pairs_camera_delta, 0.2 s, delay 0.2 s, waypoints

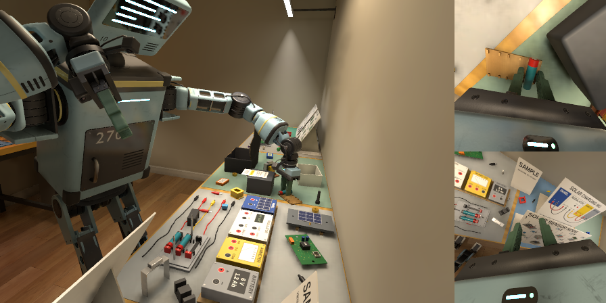R -188 -42 462, 48 87 -9, 21 -21 -96, 36. L 260 177 1147, -5 96 28, -38 -28 88, 26. Base. Camera 505, 5 -96 -29

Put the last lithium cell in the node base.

R: position x=+0 y=+1 z=+0 | L: position x=+0 y=+0 z=+0 grip=-26 | base forward=+1 left=+1 turn_left=+0.0
